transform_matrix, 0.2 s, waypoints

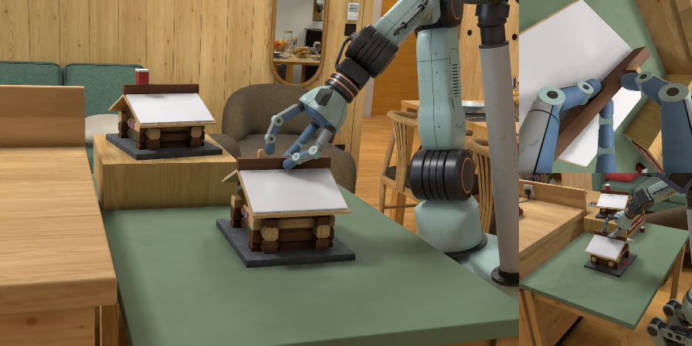R 394 241 163, 62 15 -77, 53 -81 26, 24, tips 0 -15 147, 25 15 147, -13 9 146. Base. Camera 586 1374 426, -13 -96 -25, -99 12 6
matrix: 0.585 0.527 0.616 0.394 0.567 -0.809 0.154 0.241 0.580 0.259 -0.772 0.163; gripper: 0.024; thumb: 0.000 -0.015 0.147; index: 0.025 0.015 0.147; middle: -0.013 0.009 0.146
base: 0.000 0.000 0.000

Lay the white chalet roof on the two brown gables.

matrix: 0.583 0.528 0.617 0.393 0.566 -0.809 0.157 0.241 0.583 0.257 -0.771 0.154; gripper: 0.009; thumb: 0.000 -0.007 0.144; index: 0.024 0.015 0.147; middle: -0.004 -0.001 0.140
